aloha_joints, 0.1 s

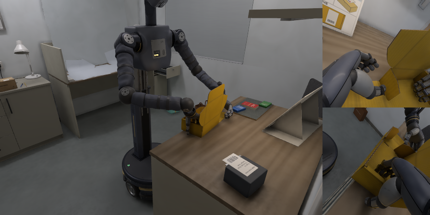R joints 38 29 -51 79 79 -73 -71, 489 -105 838, 2 -2 -100, -19 98 -2, 70, tips 15 5 124, 21 88 125, 3 91 125, -13 90 122, -27 90 109. L joints 11 36 -31 84 109 -24 -4, 537 135 873, 7 -91 -41, -100 -8 0, 48, tips 16 -16 124, 21 -79 125, 4 -79 125, -12 -80 122, -27 -82 109. Torso joints 787. Base. Camera 1060 -906 1442, -65 63 -43, 70 71 -1
[0.190, 0.620, -0.547, 1.464, 1.900, -0.422, -0.064, 0.50, 0.016, -0.016, 0.124, 0.021, -0.079, 0.125, 0.004, -0.079, 0.125, -0.012, -0.080, 0.122, -0.027, -0.082, 0.109, 0.660, 0.500, -0.892, 1.384, 1.378, -1.279, -1.246, 0.72, 0.015, 0.005, 0.124, 0.021, 0.088, 0.125, 0.003, 0.091, 0.125, -0.013, 0.090, 0.122, -0.027, 0.090, 0.109, 0.787, 0.000, 0.000, 0.000]

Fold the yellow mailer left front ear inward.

[0.126, 0.648, -0.476, 1.483, 1.950, -0.470, -0.121, 0.51, 0.015, -0.015, 0.125, 0.021, -0.079, 0.125, 0.004, -0.079, 0.125, -0.012, -0.080, 0.121, -0.027, -0.082, 0.109, 0.664, 0.484, -0.919, 1.355, 1.338, -1.277, -1.233, 0.76, 0.015, 0.005, 0.124, 0.020, 0.090, 0.125, 0.003, 0.095, 0.127, -0.013, 0.090, 0.122, -0.028, 0.092, 0.109, 0.786, 0.000, 0.000, 0.000]
